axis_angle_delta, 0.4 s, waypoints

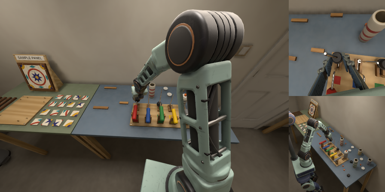R 500 314 118, 39 23 -89, 50 -87 -1, 35. Base. Camera -3 150 676, 69 15 -71, 21 -98 0

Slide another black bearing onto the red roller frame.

position: -0.2 -0.3 -5.5; rotation: -0.59 0.78 -0.20 2.6; gripper: 2.4
base: 0.0 0.0 0.0
